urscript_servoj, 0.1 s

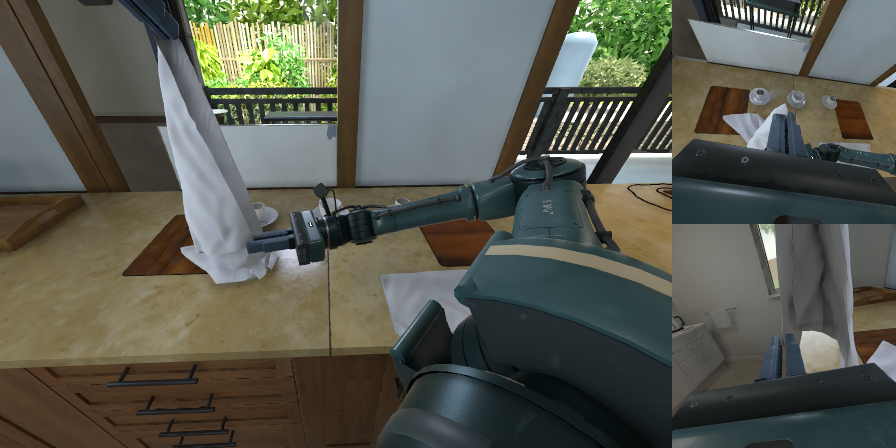R joints 107 85 -131 115 27 35 -131, 449 -234 237, 52 85 0, 85 -52 -1, 7. L joints 152 -22 -147 44 -163 -48 161, 524 -217 556, 48 -66 -57, -80 -60 1, 2. Torso joints 480. Head -47 34. Camera 90 -65 527, 56 -61 -55, -73 -68 0
servoj([1.8685, 1.4839, -2.2878, 2.0005, 0.4724, 0.6144, -2.2935]) # right
rq_move(238) # right
servoj([2.6517, -0.3791, -2.5611, 0.7656, -2.8435, -0.8428, 2.8152]) # left
rq_move(251) # left
set_torso([0.480])
set_head([-0.8252, 0.5874])

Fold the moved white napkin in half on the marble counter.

servoj([1.8699, 1.4884, -2.2884, 2.0006, 0.4663, 0.6169, -2.2883]) # right
rq_move(255) # right
servoj([2.6522, -0.3792, -2.5614, 0.7664, -2.8436, -0.8421, 2.8158]) # left
rq_move(255) # left
